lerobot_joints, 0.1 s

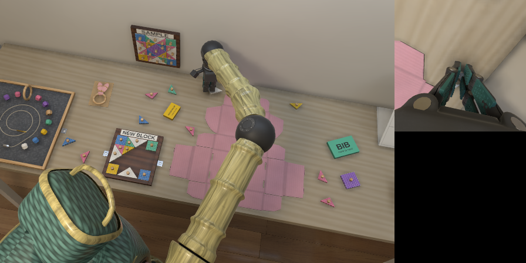R joints 101 2 56 60 -62 -68 -77, 909 107 834, 0 0 -100, 81 58 0, 10. Torso joints 606. Base. Camera 22 -312 2251, 42 22 -88, 51 -86 3
{"j1.pos": 100.8, "j2.pos": 2.0, "j3.pos": 55.7, "j4.pos": 59.6, "j5.pos": -61.7, "j6.pos": -67.8, "j7.pos": -77.1, "grip.pos": 9, "t1.pos": 606.0, "forward.pos": 0.0, "left.pos": 0.0, "turn_left.pos": 0.0}

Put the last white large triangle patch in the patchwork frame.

{"j1.pos": 103.5, "j2.pos": 3.1, "j3.pos": 56.2, "j4.pos": 63.2, "j5.pos": -61.3, "j6.pos": -68.4, "j7.pos": -73.6, "grip.pos": 6, "t1.pos": 606.3, "forward.pos": 0.0, "left.pos": 0.0, "turn_left.pos": 0.0}
